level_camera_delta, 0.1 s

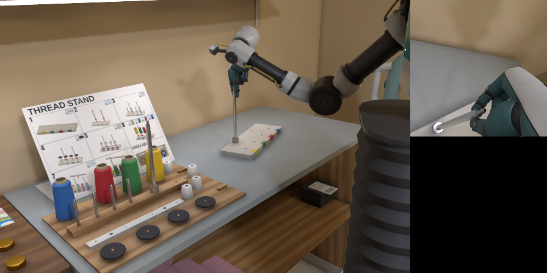R 94 311 1314, -1 100 -1, -15 1 99, 0, tips 10 36 124, 16 55 125, 7 44 64, -10 41 57, -22 40 52. Base. Camera 523, -2 34 94, 100 5 0

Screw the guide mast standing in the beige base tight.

R497499498500526499500t501501500i501499500m500500501r500500500l500500501 B500500500
